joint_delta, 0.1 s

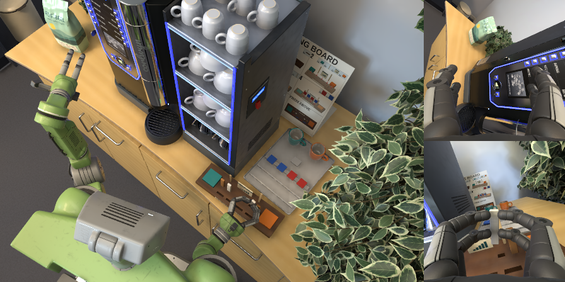R joints -38 -41 11 125 70 62 -4, 437 -173 111, 96 -26 11, -23 -94 -25, 10, tips 18 -13 131, 18 13 131, -18 13 130, -18 -13 130. L joints 49 15 74 88 134 148 -91, 443 524 441, 74 50 -44, 60 -20 78, 126, tips 18 74 147, 18 -74 147, -18 -74 147, -18 74 147. Torso joints 645. Base. Camera -19 -275 1493, 39 23 -89, 47 -88 -2

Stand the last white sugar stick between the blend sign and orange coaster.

R523525457448389473623490t500515489i500478484m500478485r500522485 L500500500501500500500500 B500500500
